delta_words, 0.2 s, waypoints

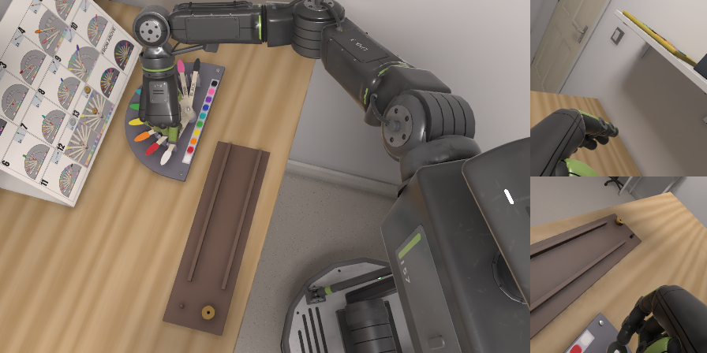R -194 949 489, 1 100 -1, -1 -1 -100, 7, tips 18 31 108, 18 60 107, 7 45 63, -10 43 56, -22 42 51. L -167 623 -102, -80 35 48, 51 -3 86, 96, tips 15 12 123, 21 -106 124, 4 -106 125, -13 -107 122, -28 -104 102. Base. Camera 1035, -1 93 37, 100 1 0

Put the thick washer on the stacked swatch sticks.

R left 3 down 6 away 56 tipaway 1 close 7t501509494i501493498m500500500r500500500l500500500 L right 0 B500500500
